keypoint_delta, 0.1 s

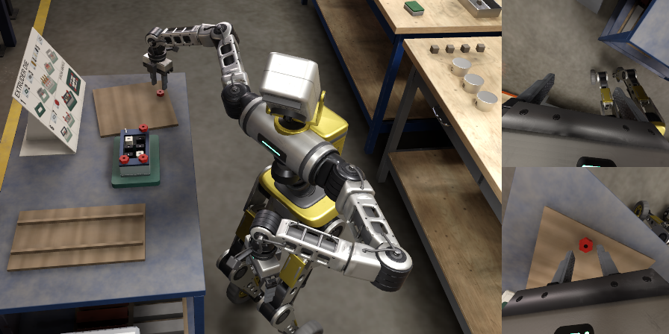R -289 1251 1693, 0 100 0, 84 0 -55, 42. L 87 1139 739, 0 100 -1, -38 1 93, 110. Base. Camera 1320, 4 71 71, 100 -6 0

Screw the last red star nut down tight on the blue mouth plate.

R499523499501501500502499501
